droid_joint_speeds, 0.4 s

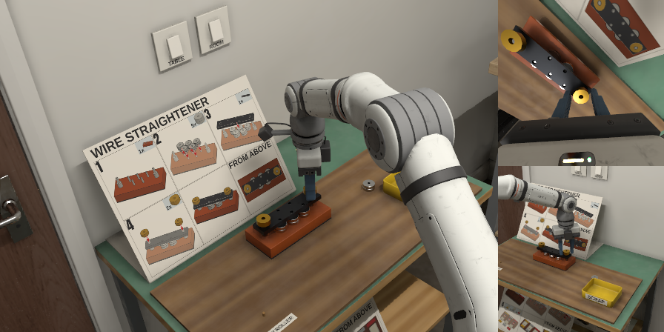R joints 44 47 67 0 65 111, 548 -464 85, 0 -1 -100, 43 -90 1, 37. Torso joints 436. Camera 147 405 825, 44 -69 -57, -88 -47 -10

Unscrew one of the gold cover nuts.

[0.00, 0.00, 0.01, 0.01, -0.01, 1.51, 0.66, 0.000]
